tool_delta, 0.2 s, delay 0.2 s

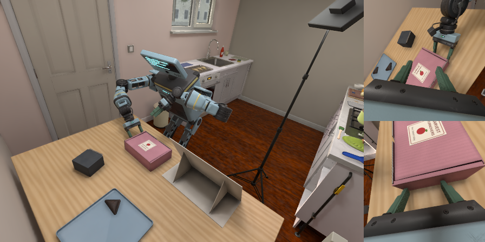R -236 808 1011, 49 75 -44, -67 0 -74, 80. L -120 605 997, -68 67 -29, 23 57 79, 60. Base. Camera 850, 5 54 84, 100 -10 0

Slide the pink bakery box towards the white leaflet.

R509497507500501500500 L500500500
